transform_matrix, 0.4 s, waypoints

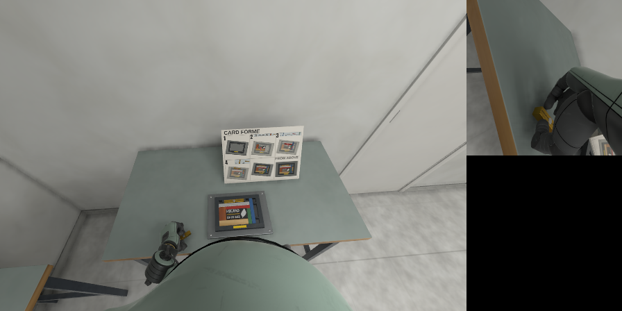R 308 283 10, 30 -30 -91, 71 71 0, 11, tips 23 35 128, 23 78 131, 8 53 89, -13 48 80. Base. Head 10 50. Camera 106 13 877, 63 11 -77, 17 -99 0
matrix: -0.643 0.707 0.295 0.308 0.641 0.707 -0.298 0.283 -0.420 -0.003 -0.908 0.010; gripper: 0.011; thumb: 0.023 0.035 0.128; index: 0.023 0.078 0.131; middle: 0.008 0.053 0.089; ring: -0.013 0.048 0.080
base: 0.000 0.000 0.000
head: 0.169 0.873

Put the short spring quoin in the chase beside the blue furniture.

matrix: -0.643 0.706 0.295 0.307 0.641 0.708 -0.298 0.283 -0.419 -0.003 -0.908 0.010; gripper: 0.004; thumb: 0.022 0.039 0.128; index: 0.024 0.072 0.131; middle: 0.008 0.052 0.089; ring: -0.013 0.048 0.079
